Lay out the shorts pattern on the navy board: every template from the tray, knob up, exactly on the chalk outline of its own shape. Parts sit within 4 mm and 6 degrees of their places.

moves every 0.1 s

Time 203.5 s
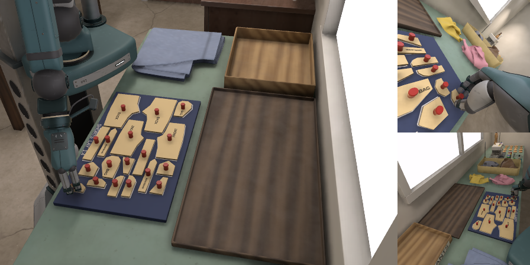C542 R425676401499600497520497402016t515532625i524563626m507563625e409546471

R500499500
R500496500
R500491500i500499500
R500485500
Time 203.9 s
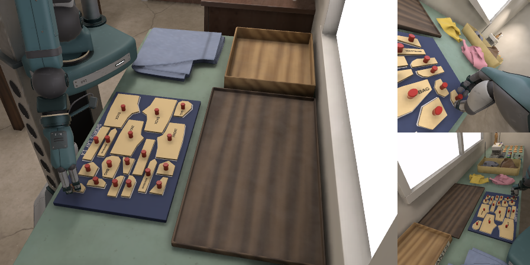C542 R425674401499600497520497402018t515530625i524564626m507564625e409545472

R500481500t500494500i500504500m500505500
R501479498501500500500t500486500i500513500m500513500
R501478496503500500500
R501472494506501500500
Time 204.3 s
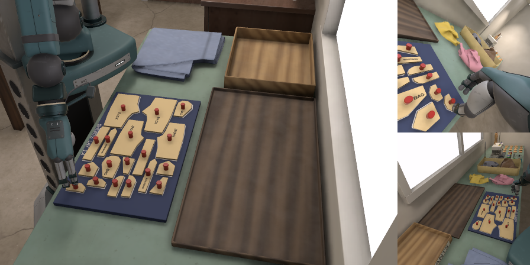C542 R426665400499600499520499402039t515520625i524574626m507574625e407543480

R501464493507501501500
R501460492507501501500
R501462493507501501500
R501469494506501500500
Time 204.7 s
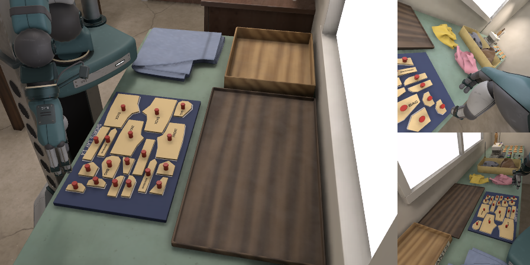C542 R426650398498600509519509402045t515517625i524577626m507577625e406541489

R501478495504501500500
R501487497
R501493498501500500500
hold
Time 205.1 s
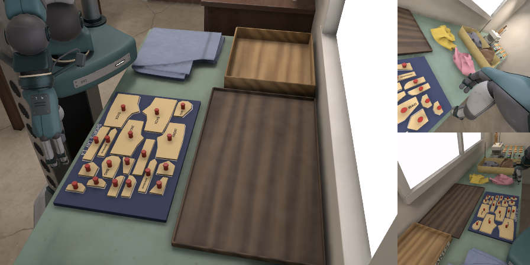C542 R426643396498599513518513402045t515516625i524577626m507577625e405540491

hold
hold
hold
hold
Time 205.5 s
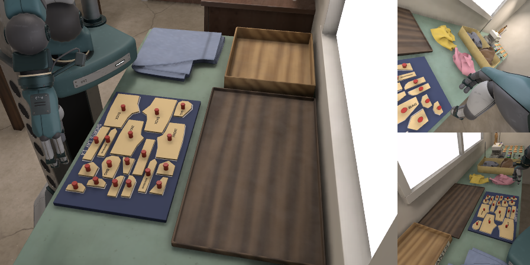C542 R427643396498599513518513403045t515516625i524577626m507577625e405540490

hold
hold
hold
hold
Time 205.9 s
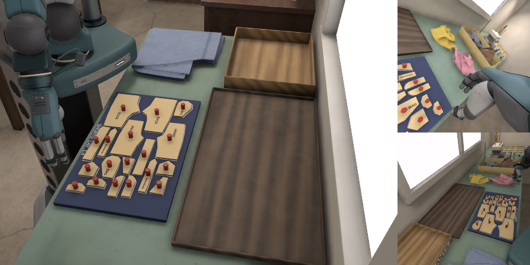C542 R427643396498599513518513403045t515516625i524577626m507577625e405540490

done
